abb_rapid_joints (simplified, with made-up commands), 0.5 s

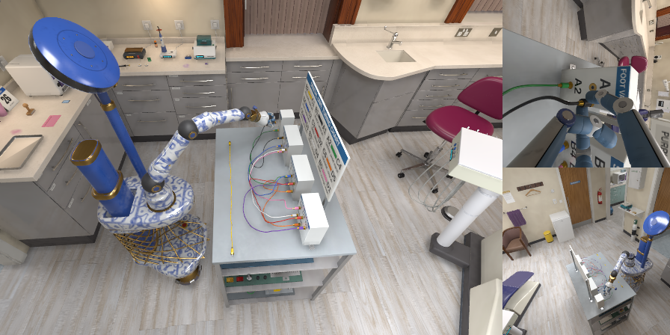R joints -29 39 3 64 -8 23 51, 726 384 1026, 72 39 -58, 70 -40 60, 18, tips 0 28 101, 12 1 146, -10 -1 145. Torso joints 410. Base. Camera 496 -793 1968, 6 65 -75, 100 -7 2
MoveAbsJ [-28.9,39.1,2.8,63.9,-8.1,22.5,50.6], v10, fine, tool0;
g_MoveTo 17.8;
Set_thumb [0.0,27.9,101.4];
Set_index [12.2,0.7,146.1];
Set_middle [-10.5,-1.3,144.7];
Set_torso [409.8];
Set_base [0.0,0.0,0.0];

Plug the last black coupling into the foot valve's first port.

MoveAbsJ [-27.9,38.5,3.7,64.0,-7.7,23.0,49.6], v20, fine, tool0;
g_MoveTo 2.8;
Set_thumb [0.0,27.7,99.6];
Set_index [1.2,0.7,141.1];
Set_middle [1.6,-1.3,137.7];
